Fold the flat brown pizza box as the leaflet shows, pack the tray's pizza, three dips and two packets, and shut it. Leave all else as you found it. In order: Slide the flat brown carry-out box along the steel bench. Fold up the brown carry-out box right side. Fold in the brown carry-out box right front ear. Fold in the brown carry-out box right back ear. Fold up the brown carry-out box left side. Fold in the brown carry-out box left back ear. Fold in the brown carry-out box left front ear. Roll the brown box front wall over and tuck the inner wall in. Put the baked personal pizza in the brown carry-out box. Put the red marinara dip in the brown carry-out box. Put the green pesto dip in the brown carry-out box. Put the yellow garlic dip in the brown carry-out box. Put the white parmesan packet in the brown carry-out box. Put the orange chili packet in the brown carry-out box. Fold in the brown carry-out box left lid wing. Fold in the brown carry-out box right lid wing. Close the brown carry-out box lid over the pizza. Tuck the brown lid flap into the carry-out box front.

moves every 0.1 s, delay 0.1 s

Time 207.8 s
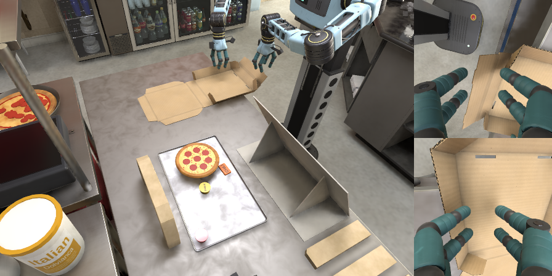C547 R516685557508595471540470414032t519476631i519524631m481524631r481476631e542606641 L572675530503600506428507431045t519531631i519470631m481469631r481531631e601612455

R486504536480502494500 L528503470504472494500
R487506534482502495500 L527504472504474495500
R492510521 L520506480503481496500
R498514506495501500500 L511508489
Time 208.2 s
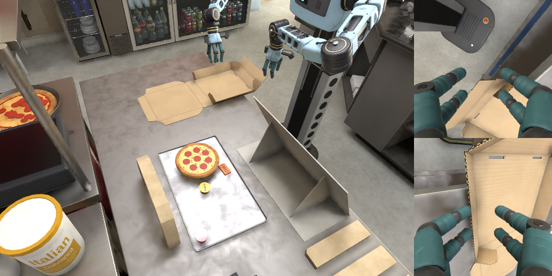C547 R512686568513586450536449422032t519476631i519524631m481524631r481476631e548605649 L580676521506599513453514413046t519531631i519469631m481469631r481531631e613613446

R504517493501500502500 L505510495
R507518488504500502500 L501511498
R508518486505500502500 L501511499
R508517487504500502500 L501510500
